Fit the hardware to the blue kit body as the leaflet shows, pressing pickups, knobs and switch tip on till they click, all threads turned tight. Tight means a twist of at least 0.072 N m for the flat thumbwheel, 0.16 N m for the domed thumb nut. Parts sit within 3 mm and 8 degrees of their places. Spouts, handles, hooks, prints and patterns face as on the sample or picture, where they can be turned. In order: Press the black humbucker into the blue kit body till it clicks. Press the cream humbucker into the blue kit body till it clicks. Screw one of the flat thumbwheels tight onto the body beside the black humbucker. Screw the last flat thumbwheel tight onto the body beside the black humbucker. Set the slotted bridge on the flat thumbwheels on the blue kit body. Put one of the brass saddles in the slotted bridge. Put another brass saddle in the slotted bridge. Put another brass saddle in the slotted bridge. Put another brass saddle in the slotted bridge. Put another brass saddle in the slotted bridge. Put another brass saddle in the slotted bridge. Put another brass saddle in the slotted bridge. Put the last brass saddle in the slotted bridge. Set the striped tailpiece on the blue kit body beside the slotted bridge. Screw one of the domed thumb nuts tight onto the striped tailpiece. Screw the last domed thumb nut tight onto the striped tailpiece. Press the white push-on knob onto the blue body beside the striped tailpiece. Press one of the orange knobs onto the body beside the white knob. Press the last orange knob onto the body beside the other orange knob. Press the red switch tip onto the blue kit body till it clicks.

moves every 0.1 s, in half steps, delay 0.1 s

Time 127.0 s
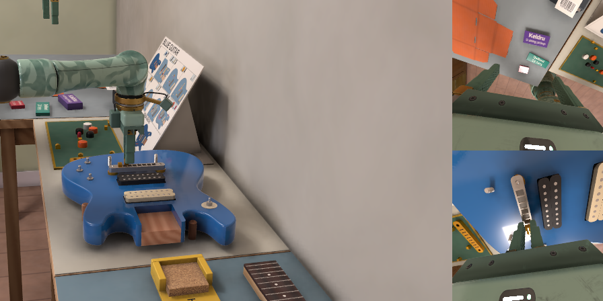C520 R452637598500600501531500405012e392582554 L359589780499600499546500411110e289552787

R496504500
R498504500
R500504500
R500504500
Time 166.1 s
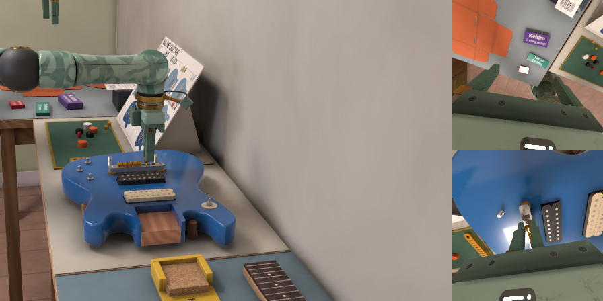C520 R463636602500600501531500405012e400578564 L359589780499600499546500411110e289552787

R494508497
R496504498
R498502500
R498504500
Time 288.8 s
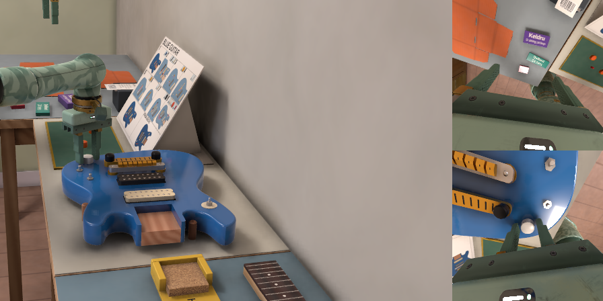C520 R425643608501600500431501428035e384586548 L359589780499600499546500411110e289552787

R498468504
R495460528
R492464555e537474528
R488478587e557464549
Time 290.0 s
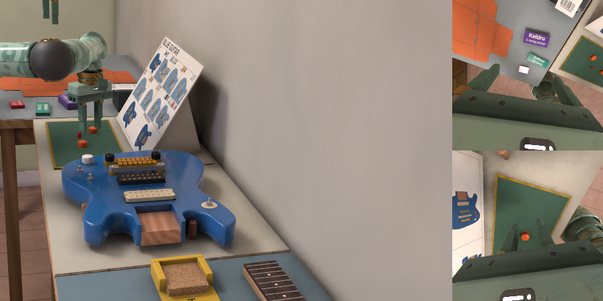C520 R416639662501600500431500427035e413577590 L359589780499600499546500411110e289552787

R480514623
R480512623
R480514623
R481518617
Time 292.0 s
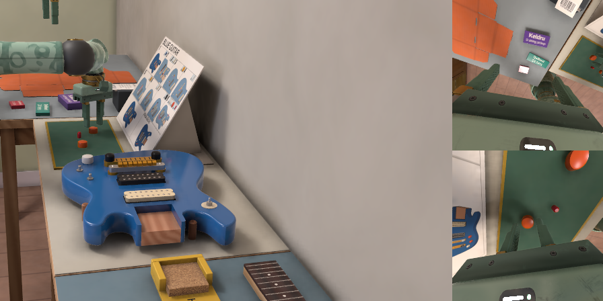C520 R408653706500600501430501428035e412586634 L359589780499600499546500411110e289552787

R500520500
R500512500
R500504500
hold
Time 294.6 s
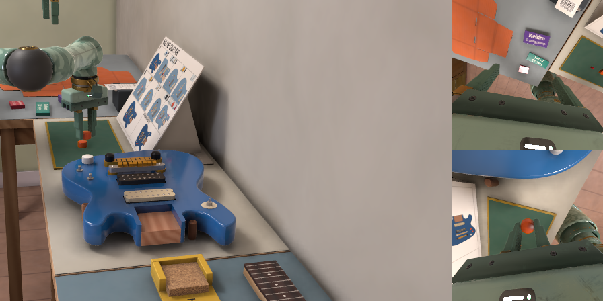C520 R418638638502600501430502429026e403579568 L359589780499600499546499411110e289552787

R514482375
R514482375
R514486381
R513494389
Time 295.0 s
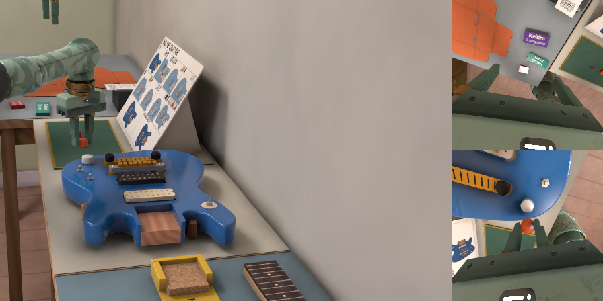C520 R421634609502600501430502429026e383585546 L359589780499600499546499411110e289552787

R510508411
R507522436
R506524466e481514492
R501520488e492510499
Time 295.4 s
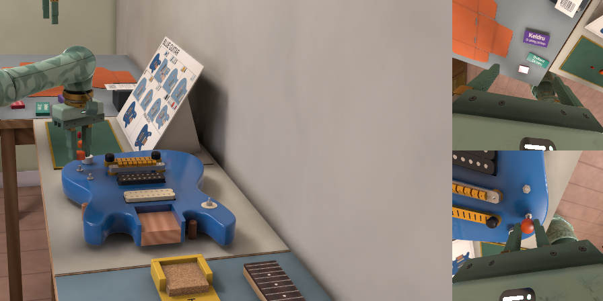C520 R423638595501600500430501429026e374589541 L359589780499600499546500411110e289552787

R500510498e498506500
hold
hold
hold
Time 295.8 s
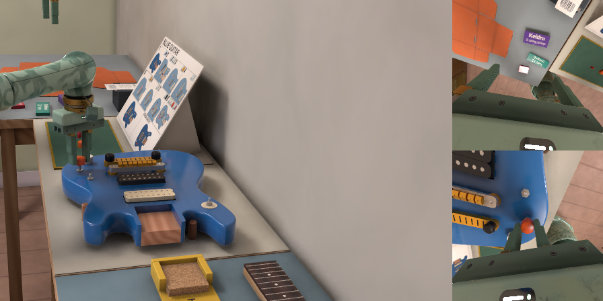C520 R423639595501600500430501429026e374589541 L359589780499600499546500411110e289552787

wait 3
R500502500
R500506500
R500508500
R498508500
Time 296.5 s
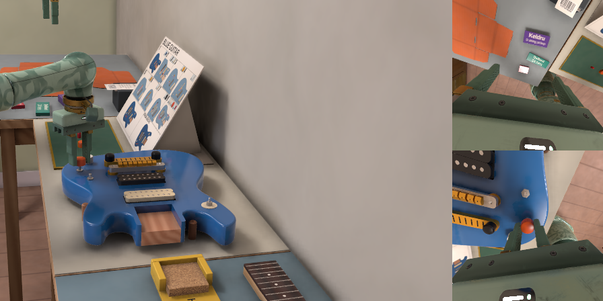C520 R423640595501600500430501429026e374589541 L359589780499600499546500411110e289552787

R498508500
R498510500
R498514500
R500510500
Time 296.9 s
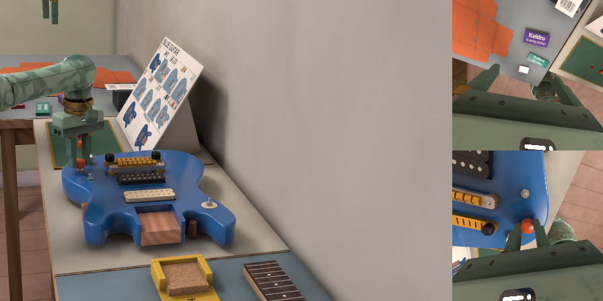C520 R423642595501600500430501429026e374589541 L359589780499600499546500411110e289552787

R498504500
hold
hold
R500508500
R500514500
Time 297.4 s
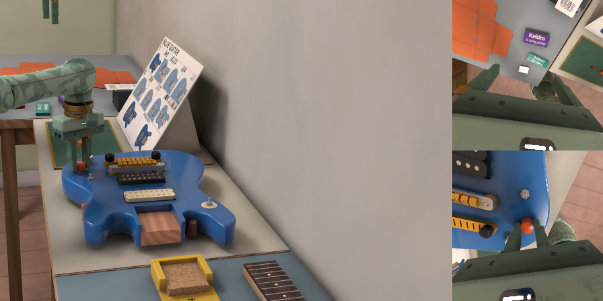C520 R423642595502600500430501429026e374589541 L359589780499600499546500411110e289552787

R498520500
R498526500
R498530500
R498534500
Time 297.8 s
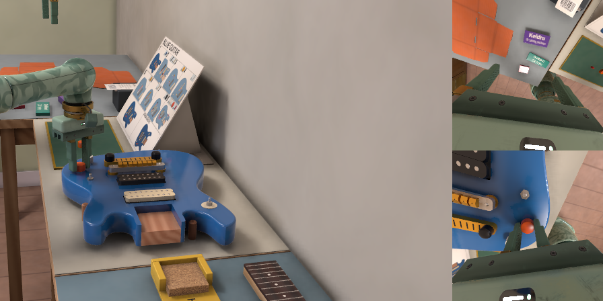C520 R423643595502600500430501429026e374589541 L358589780499600499546500411110e289552787

R498536500
R498532500
R498518500
R498502500
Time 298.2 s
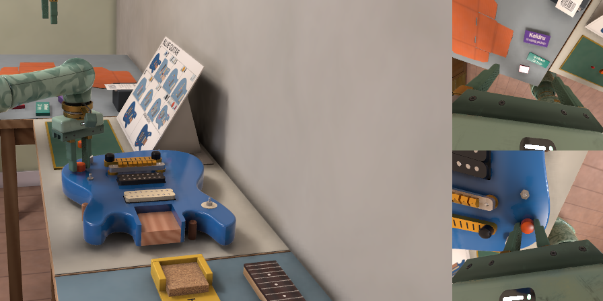C520 R423643595503600499430502429026e374589541 L358589780500600499546499411110e289552787

R498498500502498502500
R500494500
hold
hold
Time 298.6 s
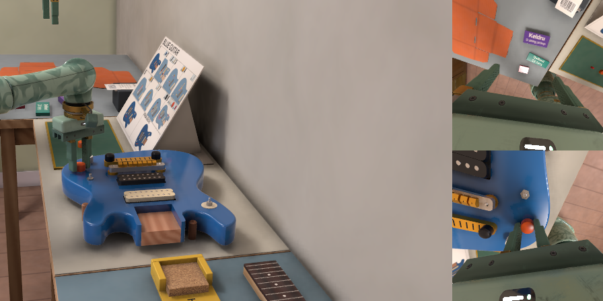C520 R423643595502600500430501428026e373590541 L359589780499600499546500411110e289552787

hold
R500496500500500500510
R500498500500500500509
hold
hold
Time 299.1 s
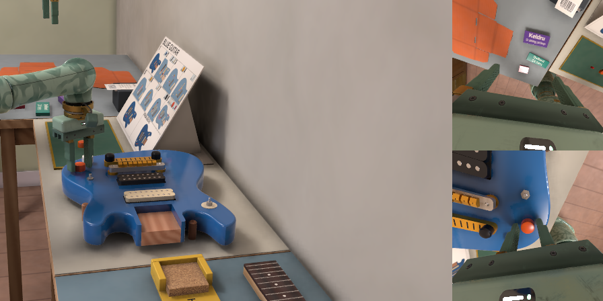C520 R423642595502600500430502428035e373589541 L359589780499600499546500411110e289552787

hold
hold
R498484500
R497468506
R492460531
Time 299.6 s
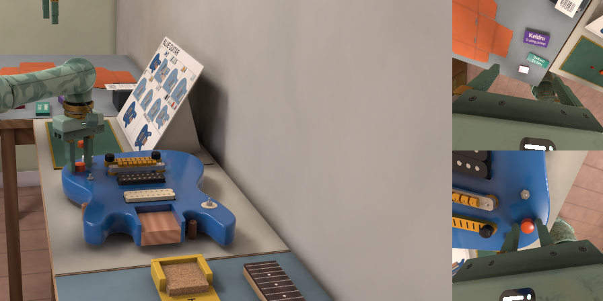C520 R423642595502600500430501428035e373589541 L359589780499600499546500411110e289552787

R487466563500500500503
R483484597
R479502618500500502500e582462556
R475514628e590458575
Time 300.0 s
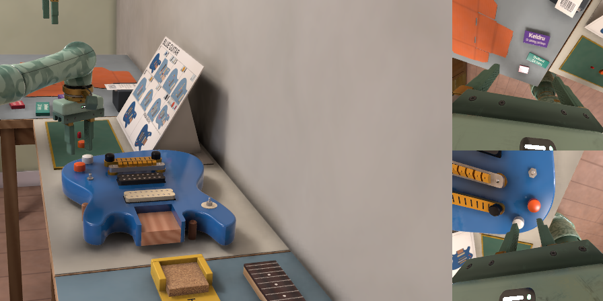C520 R420635610502600500430501428038e386584549 L359589780499600499546500411110e289552787

R473516630
R473518630
R475516630
R475516632
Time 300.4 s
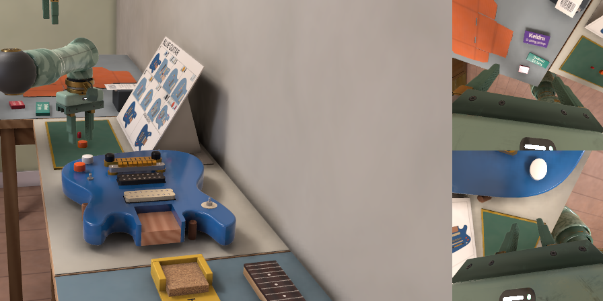C520 R416638634501600499430500428038e399578563 L359589780499600499546500411110e289552787

R475518630502502500500
R476522626e549500622
R479526616
R484534589
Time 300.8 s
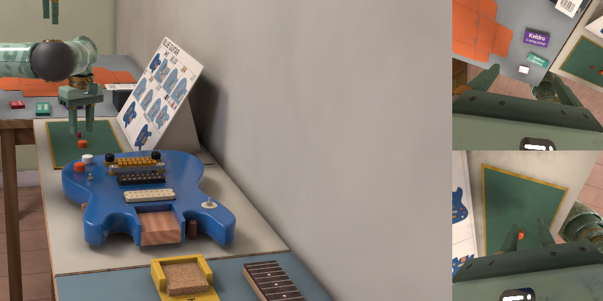C520 R410642660501600500430500429038e412577588 L359589780499600499546500411110e289552787

R489540561
R495534530
R499522510
R500510500
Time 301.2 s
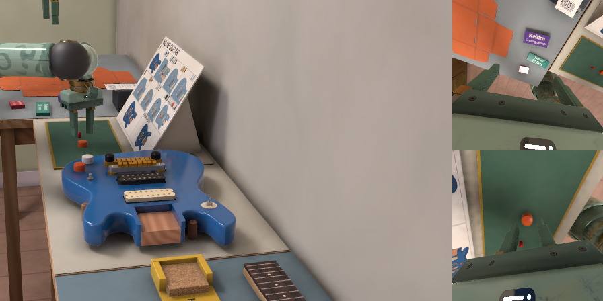C520 R407650674501600500430500429038e415582603 L359589780499600499546500411110e289552787

hold
hold
hold
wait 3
R500508500
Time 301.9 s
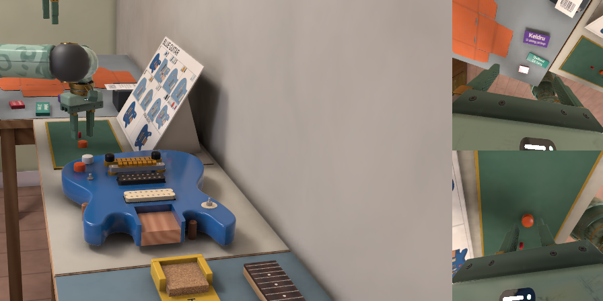C520 R408651674501600501430501429038e415582603 L359589780499600499546500411110e289552787

R500518500500502500500
R500526500
R498526498
R498520498
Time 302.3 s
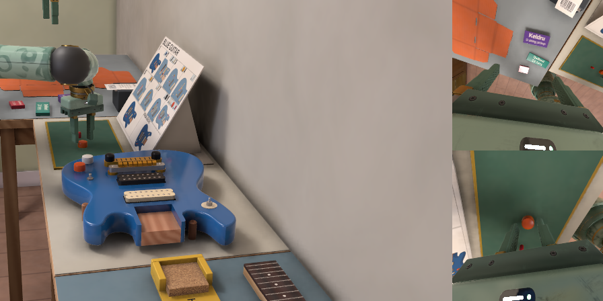C520 R408654675501600500429501430038e416584603 L359589780499600499546500411110e289552787

R500512500
R500504500
hold
R498498500500500500480
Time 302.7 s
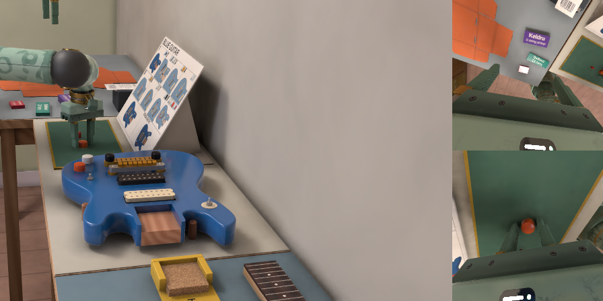C520 R408657675501600501429501430038e416586604 L359589780499600499546500411110e289552787

hold
R500500500
hold
hold
R498500498500500500490
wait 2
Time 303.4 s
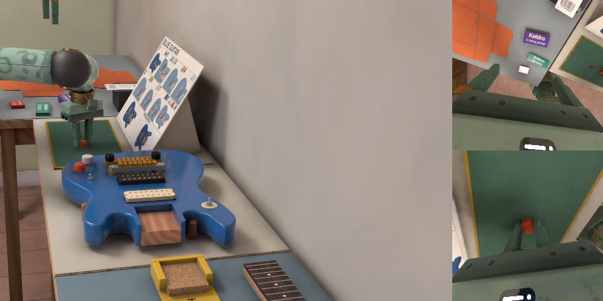C520 R408657674501600501429501430025e416586604 L359589780499600499546500411110e289552787

R500500500
R500498500
R500488500
R500474498
R502456484
R508446465
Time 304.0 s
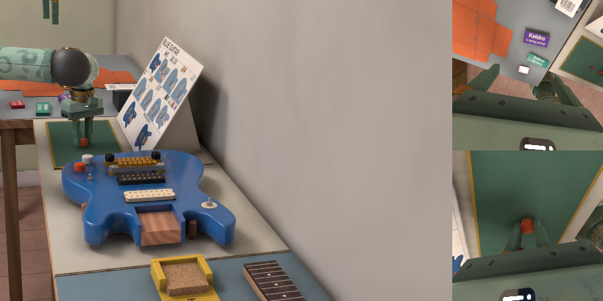C520 R408655674500600500429501430025e416585603 L359589780499600499546500411110e289552787

R516448431
R523454404
R527464386
R529472383
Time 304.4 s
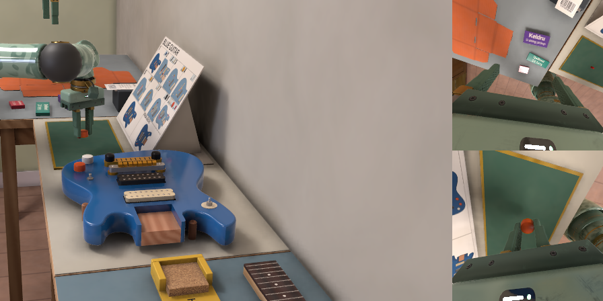C520 R411645662501600501429501430025e413579589 L359589780499600499546499411110e289552787

R529476383
R527476382
R527476382
R529476383
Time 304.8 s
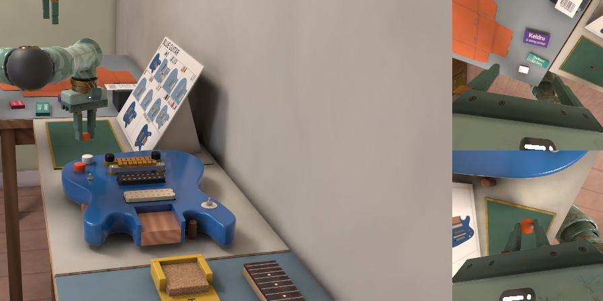C520 R418638635501600501429501430025e398579561 L359589780499600499546499411110e289552787

R529476383
R532476381
R532476381
R532480381
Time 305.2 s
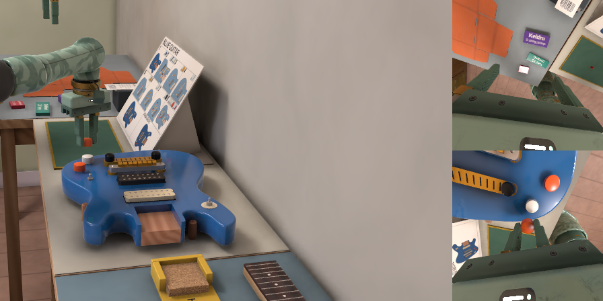C520 R424634613501600501429501430025e387583550 L359589780499600499546499411110e289552787

R529490387
R526502394
R519522422e468522484
R512538451e479518492
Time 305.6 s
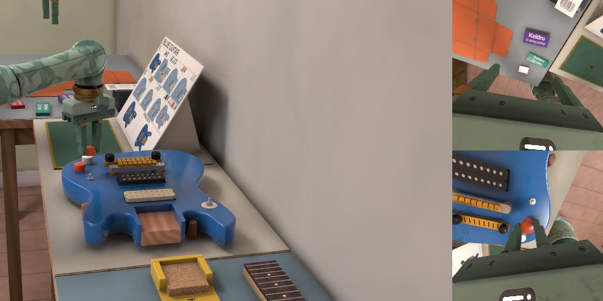C520 R430632590501600501429501430025e376587542 L359589780499600499546500411110e289552787

R506536479e488514497
R503522492
R500510498
hold
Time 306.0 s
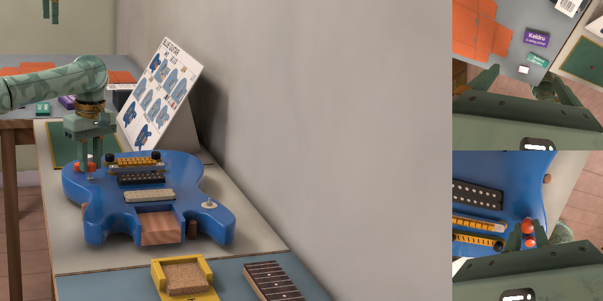C520 R432638584501600500429501430025e373590541 L359589780499600499546500411110e289552787

R500500500500498500500
hold
hold
hold
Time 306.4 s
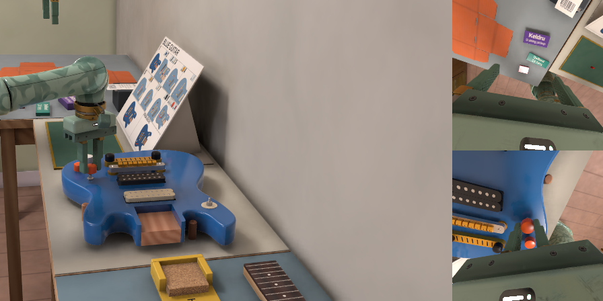C520 R432639584501600500429501429025e373590541 L359589780499600499546500411110e289552787

R498500500
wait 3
R500502500
R498504498
R498506498
R498508500
R500508500
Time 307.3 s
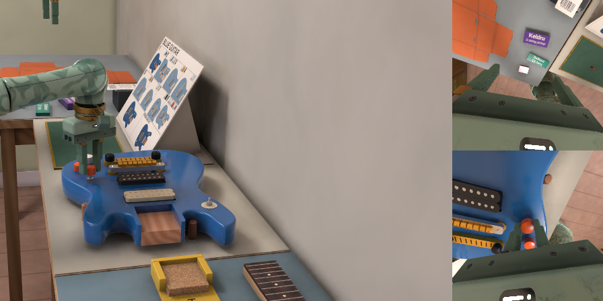C520 R432640584501600500429501429025e373591541 L359589780499600499546500411110e289552787

R500508500
R500508500
R498508500
hold
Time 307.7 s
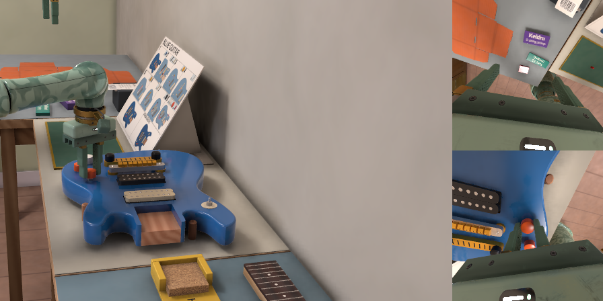C520 R432642584501600500430500429025e373591541 L359589780499600499546500411110e289552787

R498502500
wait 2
R500506500
R500512500
R498518500
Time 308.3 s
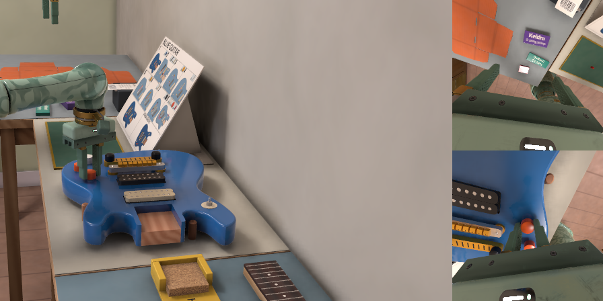C520 R432642584501600500429501429025e372591540 L358589780499600499546500411110e289552787

R498524500
R498528500
R498532500
R498534500
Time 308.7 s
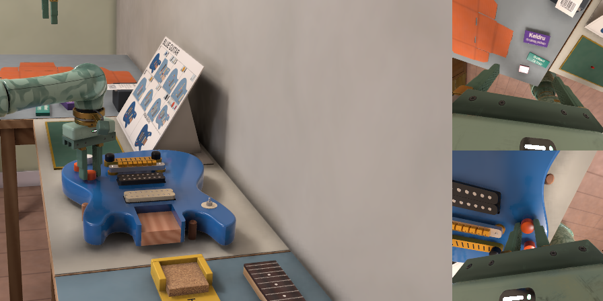C520 R432643584502600500429501429025e373590541 L358589780500600499546499411110e289552787

R498532500
R498516500
R498502500
R498496500
R498494500
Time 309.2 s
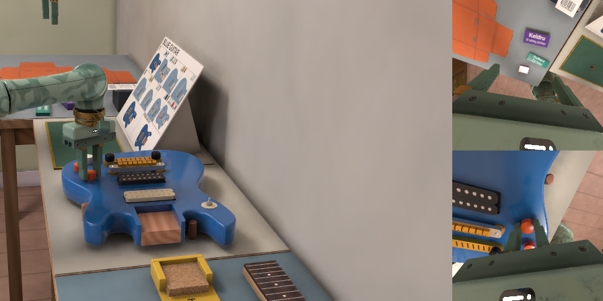C520 R432643584501600500429500429025e373591541 L359589780499600499546500411110e289552787

hold
hold
R500496502500500500510
hold
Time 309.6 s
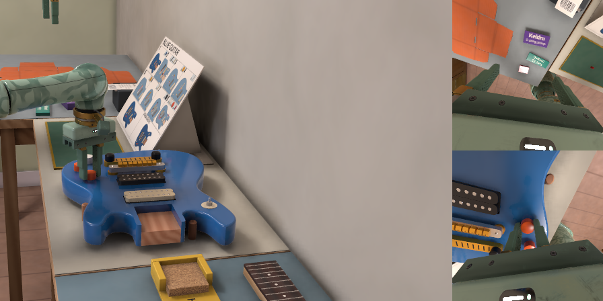C520 R432643584501600500429501429025e372591540 L359589780499600499546500411110e289552787

R498498500
hold
hold
hold
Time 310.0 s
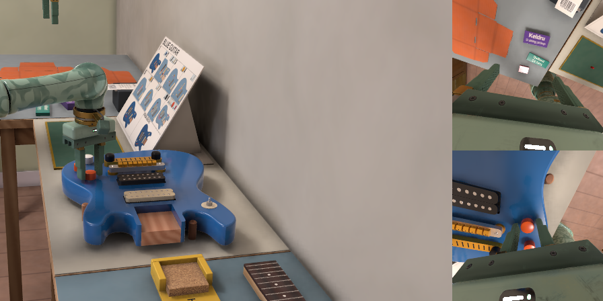C520 R432642584501600500429501429035e372590540 L359589780499600499546500411110e289552787

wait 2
R500484500
R500468504
R493454523
R487452547500498500486
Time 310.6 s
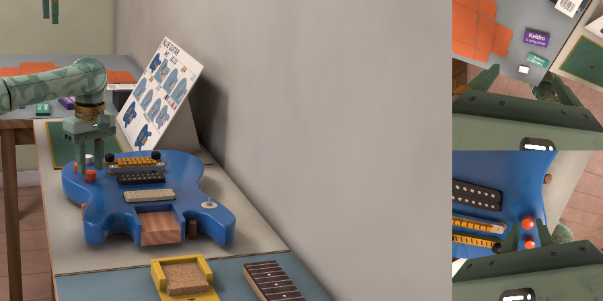C520 R431637585501600500429501429035e373590541 L359589780499600499546500411110e289552787

R477466580500496500500
R470488607500494500500
R466504621
R466510621502496502500e567466548
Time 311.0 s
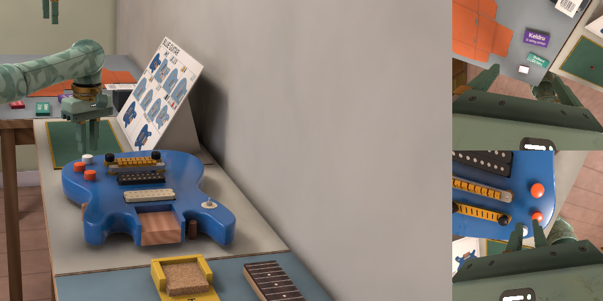C520 R426633605502600499432501427021e383585547 L359589780499600499546500411110e289552787

R466514621502496502500e570460556
R466514621502494500500
R464514621502494500500
R466512623502496500500
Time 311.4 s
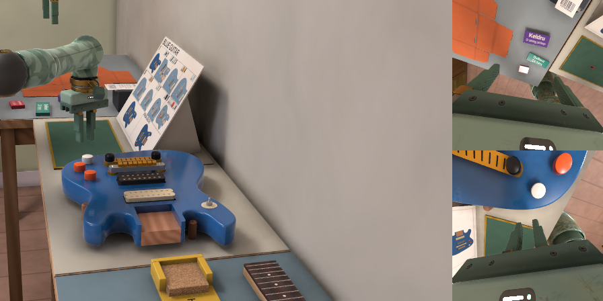C520 R420636627501600499434500425021e394579556 L359589780499600499546500411110e289552787

R466512623502496500500
R466514623502494500500e560484607
R466514621502494500500
R468514623502496500500
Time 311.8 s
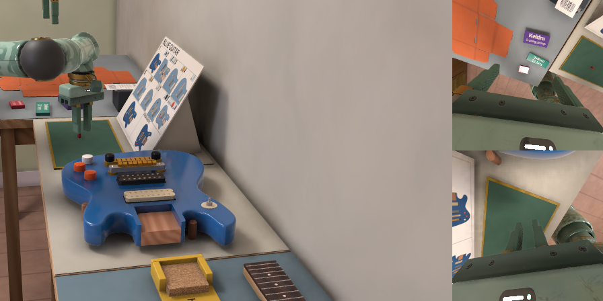C520 R412638652501600499437500422021e408575577 L359589780499600499546500411110e289552787

R468514623502496500500
R468514623502494500500
R469518617
R470524607502496500500
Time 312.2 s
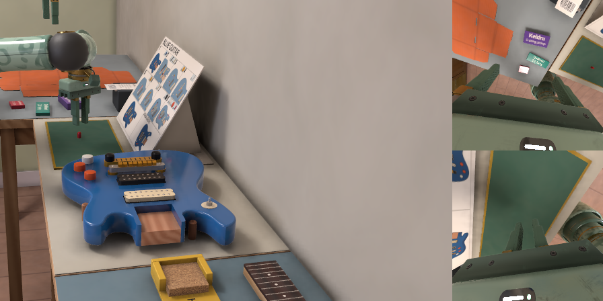C520 R405641677501600499440500420021e415576603 L359589780499600499546500411110e289552787

R479534582502496500500
R486540555
R495534526502498498500
R499522508
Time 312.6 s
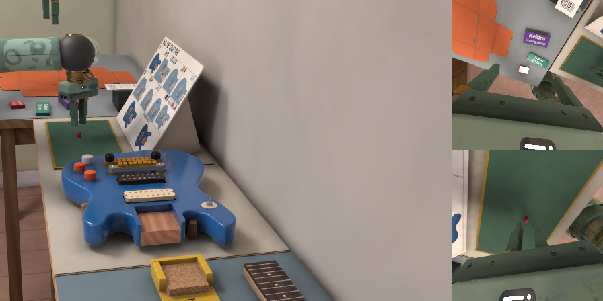C520 R401649693500600500442500419021e415581622 L359589780499600499546500411110e289552787

R500510500502500500500
hold
hold
hold
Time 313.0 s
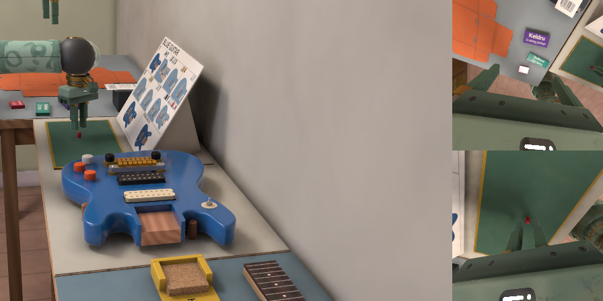C520 R401650693500600501442501419021e415582622 L359589780499600499546500411110e289552787

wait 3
R500508500
R500518500500502500500
R500526500
R500526498
R498520498
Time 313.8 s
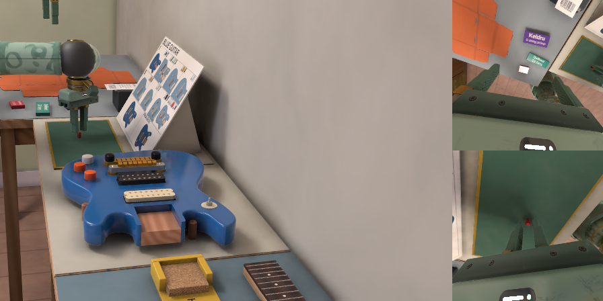C520 R401654693500600501441501419021e415584623 L359589780499600499546500411110e289552787

R498512500
hold
R500502500
R500500498502500498479
